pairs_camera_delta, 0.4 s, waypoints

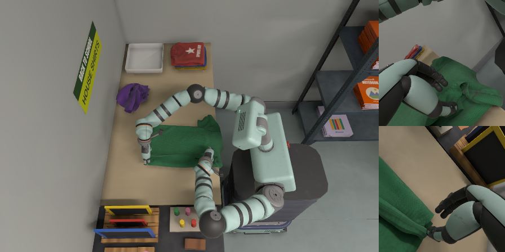R -208 160 1397, -3 36 93, -6 93 -36, 26, tips 13 20 104, 18 58 105, 4 58 105. L 109 158 1384, 13 30 94, -13 95 -29, 30, tips 12 -18 105, 18 -61 105, 3 -60 105. Base. Camera 2129, -1 -52 -86

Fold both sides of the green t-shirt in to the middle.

R: position x=+2 y=-2 z=+15 rotation rx=+10.0 ry=+0.6 rz=-0.5 grip=-1 thumb thumb_x=+0 thumb_y=+0 thumb_z=+0 index index_x=+0 index_y=+0 index_z=+0 middle middle_x=+0 middle_y=+0 middle_z=+0 | L: position x=-8 y=+7 z=+19 rotation rx=+8.2 ry=+1.1 rz=+2.7 grip=-1 thumb thumb_x=+0 thumb_y=+0 thumb_z=-1 index index_x=+0 index_y=+0 index_z=+0 middle middle_x=+0 middle_y=+0 middle_z=+0 | base forward=+0 left=+0 turn_left=+0.0
